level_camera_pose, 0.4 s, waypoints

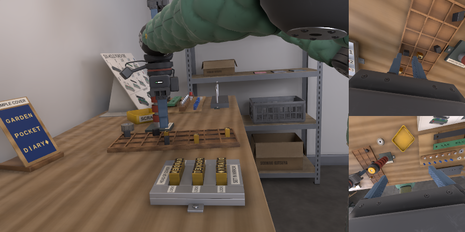R -50 -95 1104, 0 100 0, 10 0 100, 110. L -39 165 750, 0 100 0, 1 0 100, 29. Camera 234, -1 20 98, 100 7 0
R487476526500600500510500600110 L490541438500600500501500600029

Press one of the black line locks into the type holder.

R488476526500600500510500600110 L490544438500600500503500600029
